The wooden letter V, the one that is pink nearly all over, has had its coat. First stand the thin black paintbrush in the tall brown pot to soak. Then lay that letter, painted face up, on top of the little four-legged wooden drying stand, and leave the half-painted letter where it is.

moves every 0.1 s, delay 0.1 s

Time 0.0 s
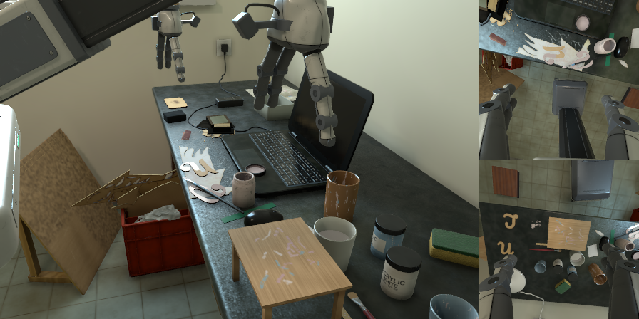C526 R522547371501600500457501590126t500425646i512574647m488574647e498497373 L460565507500600500543500410126t500575645i512426647m488426647e439513496

R499499500 L499499500
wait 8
Rt500501500i500499500m500499500
R497501504500502500500t500509500i500491500m500491500 L497499503500499500500
R495505510500503500500t500512500i500488500m500488500 L495499507500498500500
R493511520500506500500t500511500i500489500m500489500 L492499513500496500500
R490517529500509500500t500508499i500490499m500490499 L488499519500495500500
R487523538500513500500t500507500i500489500m500489500 L484499526500493500500
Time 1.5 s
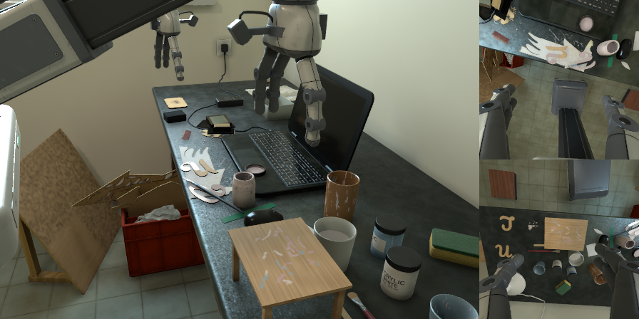C526 R520551379501600500464501593104t500438646i512560647m488560647e496501379 L457565512500600500548500412126t500575645i512426647m488426647e437513500

R486526543500515500500t500506500i500489500m500489500 L482499529500492500500
R485528546500515500500t500506500i500488500m500488500 L483498527500493500500
R485528546500515500500t500507499i500489496m500489496 L485499522500494500500
R485528546500516500500t500508500i500489492m500489492 L489499516501496500500
R485528546501516500500t500508500i500487485m500487485 L492499510501497500500
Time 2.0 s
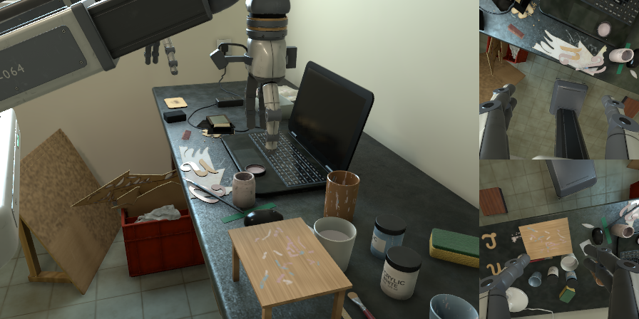C526 R513566402501600499490501600075t500449645i512541643m488541643e489513398 L450565524500600500557500418126t500575645i512426647m488426647e431513510

R485528546501516500500t500509497i500488487m500488487
R485528545500515500500t500509494i500489492m500489492
R485528545500515500500t500509490i500490497m500490497 L499499500
R485528546501516500500t500512486i500489499m500489499
R485528546501516499500t500511489i500488499m500488499
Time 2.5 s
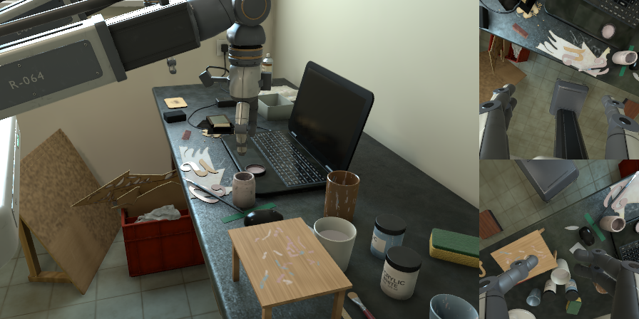C526 R506581425500600499518501598043t500464636i512524631m488524631e482526417 L449565526500600500558500419126t500575645i512426647m488426647e430513511

R485528546500516500500t500508494i500495500m500495500
R485528545500515500500t500506498i500495500m500495500
R485528546501515500500t500505500
R485528546501516500500t500505500
R485528546501516500500t500507500
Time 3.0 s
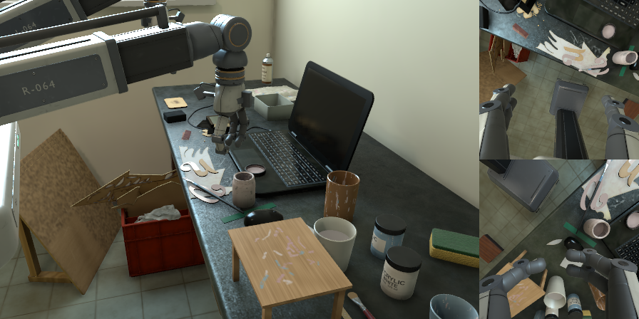C526 R499596449500600499544501590024t500475629i512516631m488516631e477538436 L449565526500600500558500419126t500575645i512426647m488426647e430513511

R485528545500515500500t500506500
R485528544500515499500t500506500
R487530541501513499500t500501500
R488531536501511500500t500502499i500498499m500498499
R491529528501507500500i500499500m500499500
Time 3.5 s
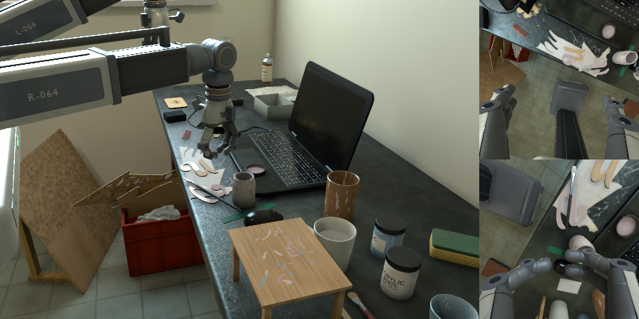C526 R492612471500600499564500577017t500481629i512515630m488515630e472550454 L449565526500600500558500419126t500575645i512426647m488426647e430513511

R493526521501504500500t500503499i500498499m500498499
R495519513t500502501i500501501m500501501
R497512507t500501501
R498505502
R499501500i500501500m500501500
